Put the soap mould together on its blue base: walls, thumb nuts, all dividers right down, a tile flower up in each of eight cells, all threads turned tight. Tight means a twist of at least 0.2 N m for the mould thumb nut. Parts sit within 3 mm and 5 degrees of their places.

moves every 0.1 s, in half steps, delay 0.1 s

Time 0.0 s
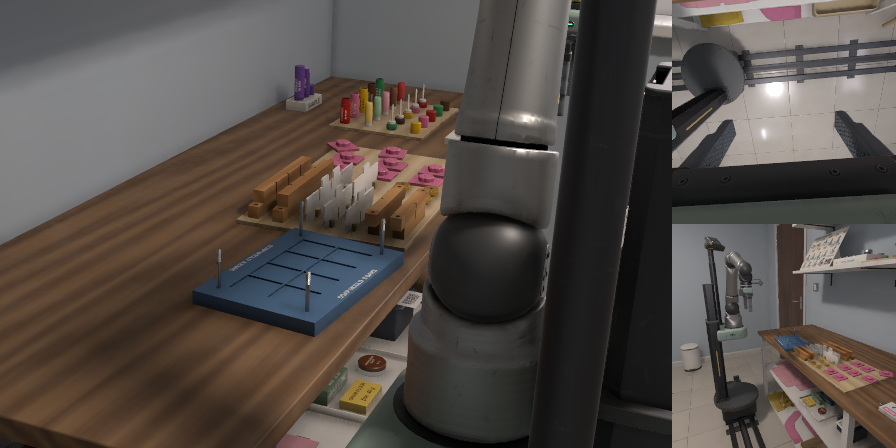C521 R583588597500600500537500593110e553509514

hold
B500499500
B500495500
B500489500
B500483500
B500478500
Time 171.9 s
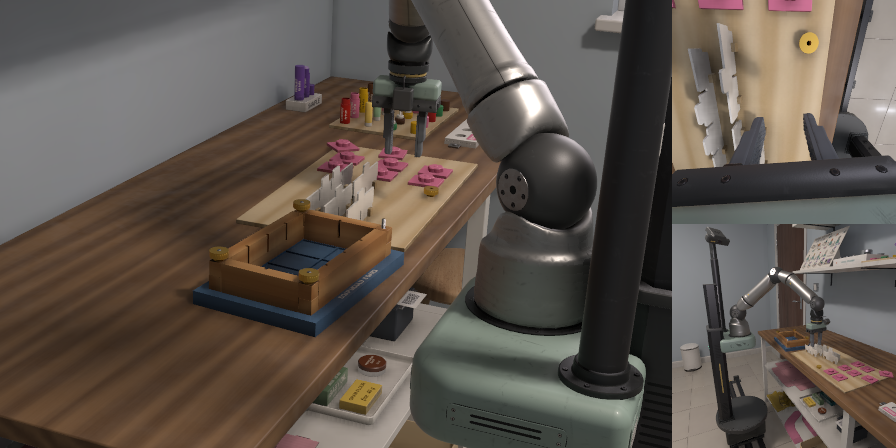C521 R541635695500600500600500502042e534539611

R558510567501422501500
R547522555501434501500e537540545
R530540535501456499500e519538534
R514554517501478499500e509532524
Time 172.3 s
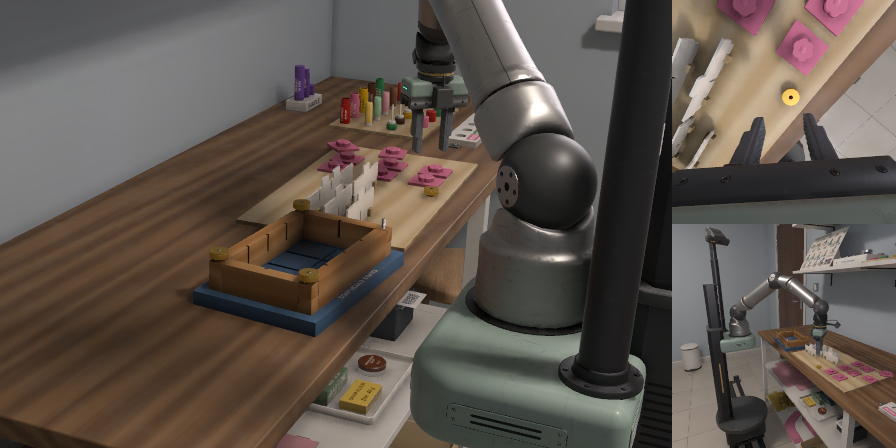C521 R550642705500600500590500543042e543547621

R506546506
R501532501500498500500
R500516500
hold
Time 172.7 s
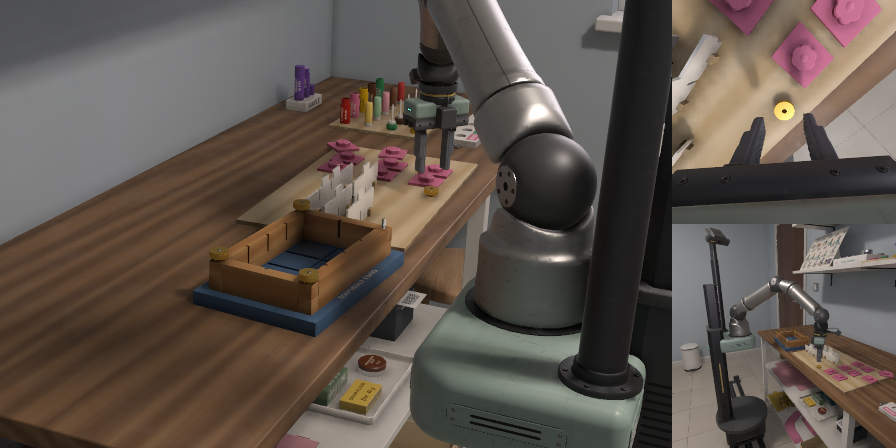C521 R550648705500600500589500545042e543551624

hold
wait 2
R500524500
R501548499
R501550499
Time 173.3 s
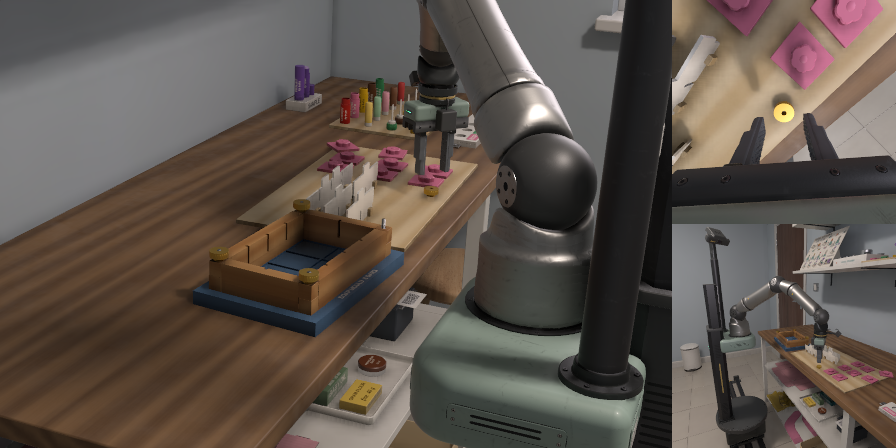C521 R550652705500600500589500545042e543554625

R499536499
R499520499
R500508500
hold
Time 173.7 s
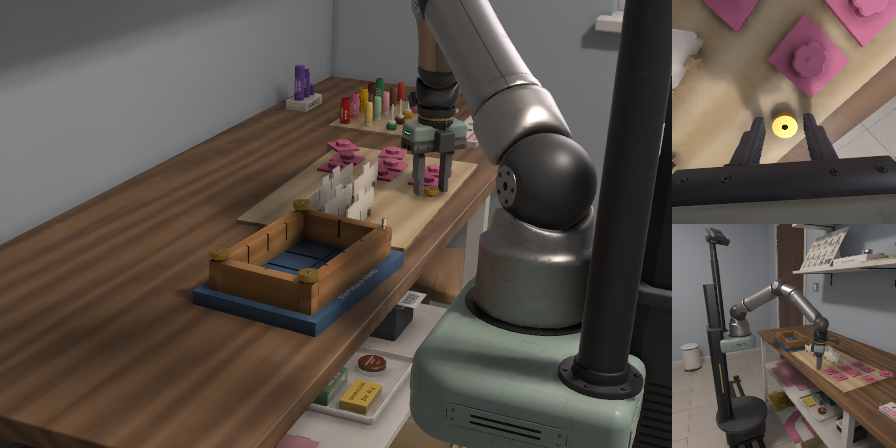C521 R550658705500600500589500545042e543556626

R500500500500500500460
R500500500500500500460
R500500500500500500470
hold
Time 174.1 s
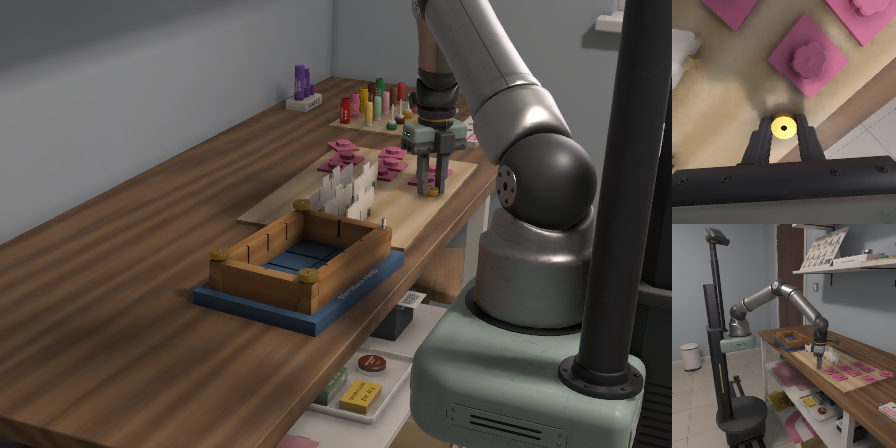C521 R550658705500600500589500545026e543556626

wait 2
R500472500
R500440500
R500408497
R497394491500490500500
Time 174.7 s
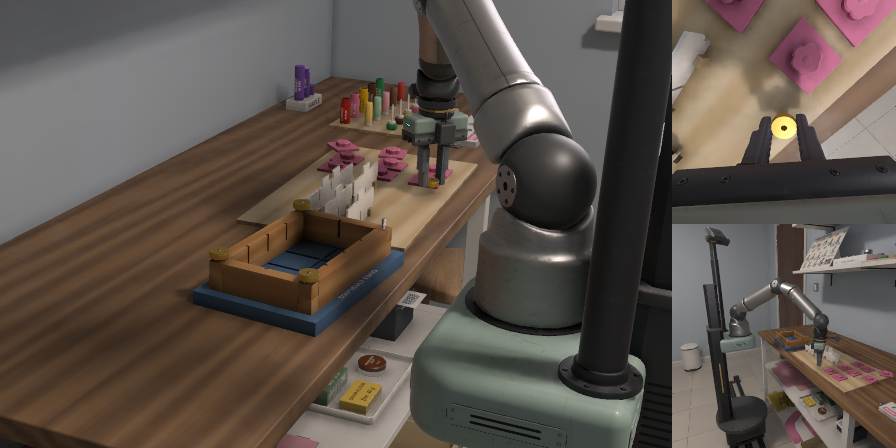C521 R550650705500600500589500545026e544550623

R487412460500458500500
R477446423500426500500
R470476404500408500500
R470492402499402499500
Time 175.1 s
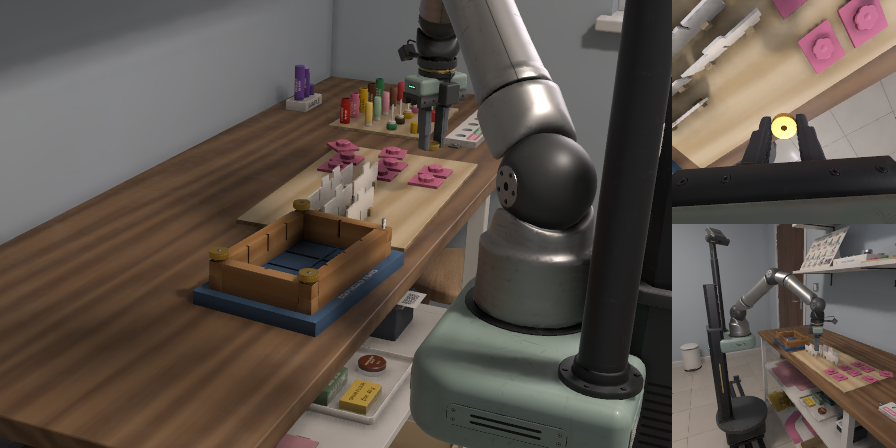C521 R547633693500600501565499576026e546533610

R470500402499400499500
R469500400500400500500e514448440
R469500400499400501500
R469500400499400499500
